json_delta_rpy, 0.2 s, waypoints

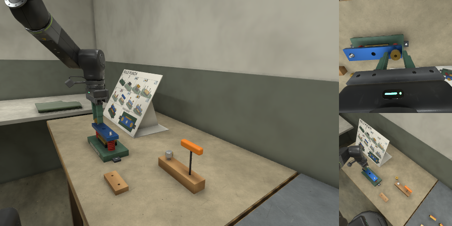R 363 452 102, 0 0 -100, -25 97 0, 40. Base. Camera 330 -331 342, 38 88 -28, 92 -39 2

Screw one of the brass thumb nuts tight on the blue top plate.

{"arm": {"position": {"x": 0.7, "y": -0.1, "z": 0.4}, "rotation": {"roll": 0.0, "pitch": 0.0, "yaw": -0.1}, "grip": 0.00}, "base": {"forward": 0.0, "left": -0.1, "turn_left": 0.0}}
